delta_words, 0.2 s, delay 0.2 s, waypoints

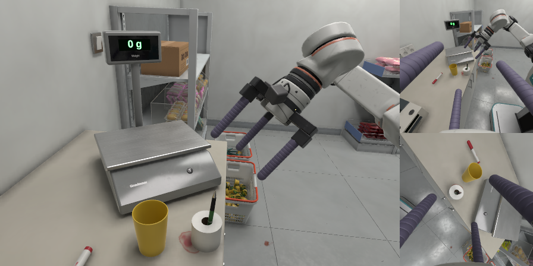R 88 239 439, -62 77 -15, -75 -64 -16, 116. L 133 93 61, -22 14 97, 96 -15 24, 116. Camera 471, 2 42 91, 100 -4 0

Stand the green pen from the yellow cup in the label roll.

R right 1 up 3 tipaway 0 L right 0 tipaway 0
